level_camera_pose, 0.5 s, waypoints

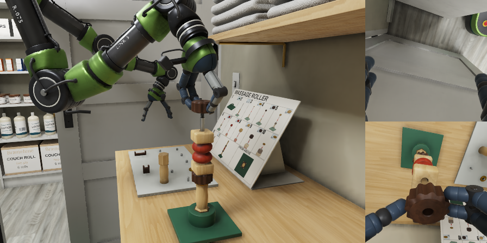R 43 101 558, 10 99 13, -51 -6 86, 41, tips 0 -29 129, 12 29 130, -12 29 130. L -135 271 1325, 0 100 0, -89 0 -46, 126, tips 0 75 145, 12 -74 147, -12 -74 147. Base. Camera 378, 0 22 98, 100 1 0
R511525389510599513449494586041t500500500i500500500m500500500 L466568581500600500411500454126t500500500i500500500m500500500 B500500500

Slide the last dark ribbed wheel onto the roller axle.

R511535389510599512449495586026t500505498i500497499m500496499
